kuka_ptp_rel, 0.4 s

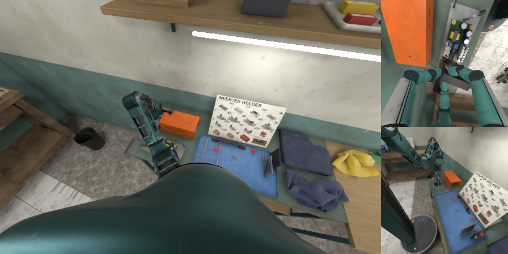R joints -43 33 101 -36 -109 -127, 465 283 254, 3 11 -99, -89 46 2, 16, tips 0 -15 149, 15 9 151, -15 9 151. Torso joints 782. Base. Camera 99 14 843, 53 10 -84, 19 -98 0

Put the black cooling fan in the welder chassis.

PTP_REL {A1 -5.02, A2 5.17, A3 -13.22, A4 5.43, A5 11.52, A6 -0.08}
GRIP(21.9)
